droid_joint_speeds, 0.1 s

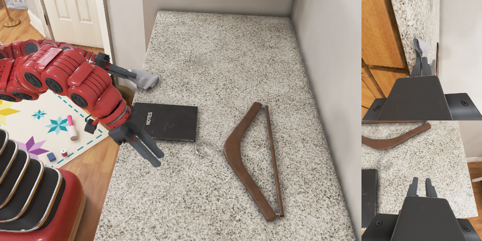R joints 32 14 -20 21 -26 -31 -14, 749 -311 125, 58 -9 -81, -16 -99 -1, 17. L joints 7 -6 -12 29 18 -10 47, 597 133 19, 95 -7 -31, 31 -2 95, 2. Torso joints 780. Camera 840 -814 757, -5 71 -70, 100 8 1

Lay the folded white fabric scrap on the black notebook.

[0.00, 0.00, 0.00, 0.00, 0.00, 0.00, 0.00, 0.78, -0.28, 0.02, -0.40, 0.13, -0.66, -0.15, -0.11, 1.00, 0.000]
